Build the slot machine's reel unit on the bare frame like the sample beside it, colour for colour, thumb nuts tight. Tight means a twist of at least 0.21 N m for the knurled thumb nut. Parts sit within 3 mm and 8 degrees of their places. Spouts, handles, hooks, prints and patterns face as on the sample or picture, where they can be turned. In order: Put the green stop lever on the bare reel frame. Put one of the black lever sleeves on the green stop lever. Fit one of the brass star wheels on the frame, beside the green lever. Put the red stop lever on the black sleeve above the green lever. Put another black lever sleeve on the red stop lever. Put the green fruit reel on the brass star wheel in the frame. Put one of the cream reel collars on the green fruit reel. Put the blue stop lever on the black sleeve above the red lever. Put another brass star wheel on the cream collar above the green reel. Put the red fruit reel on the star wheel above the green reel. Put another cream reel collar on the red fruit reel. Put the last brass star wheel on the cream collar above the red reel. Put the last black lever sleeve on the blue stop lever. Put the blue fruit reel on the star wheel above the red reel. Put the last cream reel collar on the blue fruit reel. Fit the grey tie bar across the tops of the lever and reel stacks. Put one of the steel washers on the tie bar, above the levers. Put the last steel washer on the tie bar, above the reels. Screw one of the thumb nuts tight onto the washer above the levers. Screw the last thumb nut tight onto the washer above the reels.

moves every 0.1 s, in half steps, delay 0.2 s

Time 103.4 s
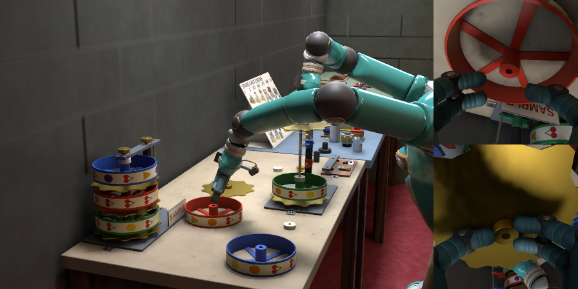C514 R560591659479596482532490406016t500482629i512516630m488515631e605553733 L497636629464592517485512402037t500527629i512473630m488474631e566559567

R501508502
R503504500
R502500499500498500500
R500496500
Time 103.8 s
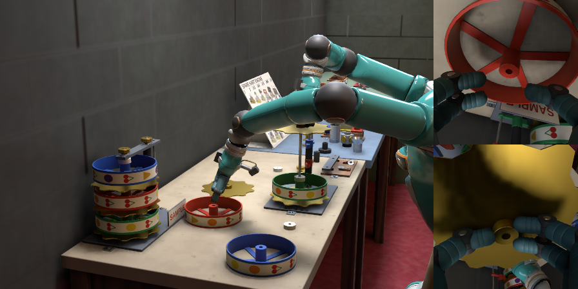C514 R560593659479596482532490406016t500481629i512516630m488515631e604554734 L497636629464592517485512402037t500527629i512473630m488474631e566559567

hold
R501500502 L500504500
R502522499 L494520502
R500546500500500503500 L490538502
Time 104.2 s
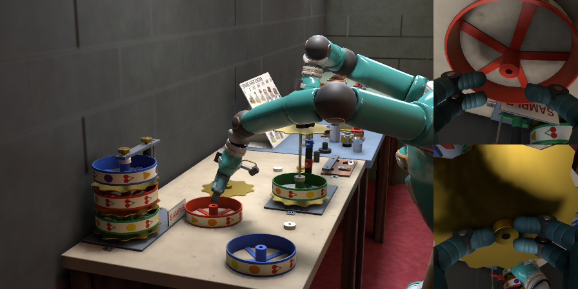C514 R560593659479596482533489406016t500481629i512516630m488515631e604554734 L496636629464592517485512402037t500527629i512473630m488474631e566559567

R498568501499500506500e495530518 L490544502
R501578502499500506500e494534516 L494538499
R501582502e494538516 L500522500
R500578500e494538512
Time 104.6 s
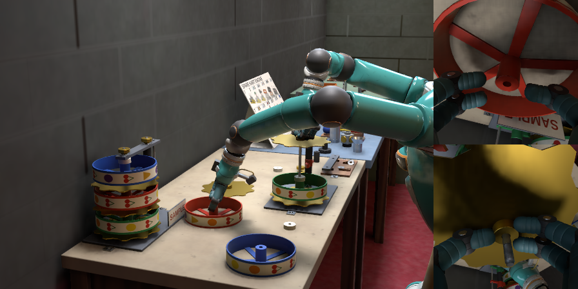C514 R560607659476595482533490406016t500482629i512516630m488514631e603561737 L495645629464592516485512402037t500527629i512473630m488474631e564563569

R500576500e493536507 L500500500
R500572500 Le500496503
R500558500
R500538500
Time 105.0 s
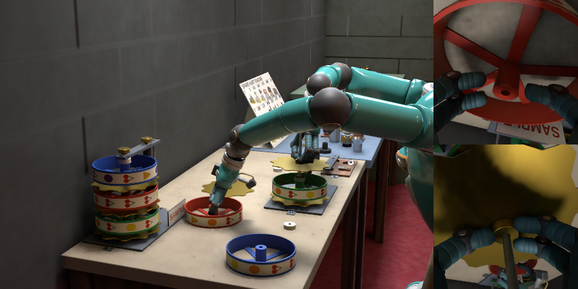C514 R560624659476595482533490406016t500482629i512516630m488514631e602569738 L495646629464592516485512402037t500527629i512473630m488474631e564563569

R501524502
hold
hold
hold
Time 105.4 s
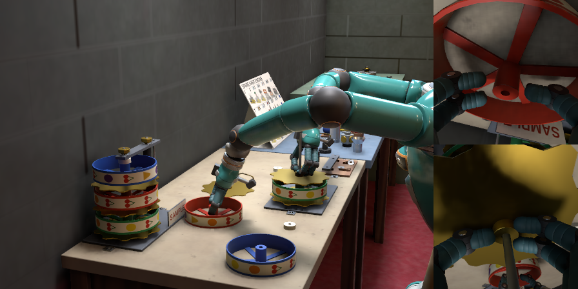C514 R560630659476595481533490406016t500482629i512516630m488514631e601572739 L495646629464592517485512402037t500527629i512473630m488474631e564562569

R500502500t500509495i500492496m500492495 L500500500t500495500i500505500m500506499
Rt500499500i500499500m500499500
Rt500498500i500501500m500502500 Li500505500
Rt500497500i500503500m500503500 Lt500497500i500505500m500505500
